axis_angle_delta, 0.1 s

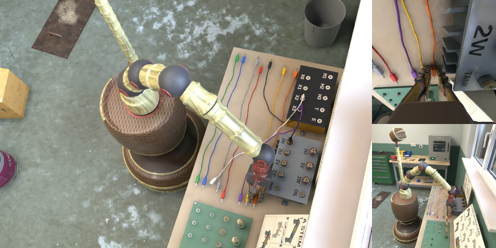R 565 -434 27, -10 -36 -93, 96 -27 -1, 19. Camera 609 -799 1788, -19 35 -92, 98 9 -17

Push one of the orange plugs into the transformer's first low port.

position: 0.0 0.0 -0.1; rotation: -0.59 -0.75 0.29 0.1; gripper: 0.0
